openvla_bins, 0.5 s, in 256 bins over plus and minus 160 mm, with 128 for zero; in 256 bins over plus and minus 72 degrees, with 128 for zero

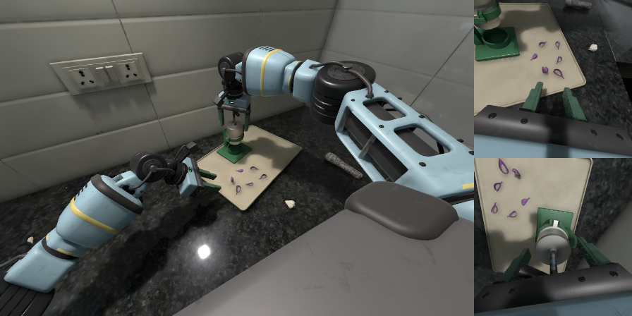R -11 -130 644, 0 70 71, -94 -25 25, 91. L -74 80 537, 68 29 68, 37 66 -65, 40. Base. Head -27 45. Camera 513, 0 -71 -71

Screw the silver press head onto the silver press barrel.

128 128 128 128 128 128 179 128 128 128 128 128 128 93 128 128 128 128 128
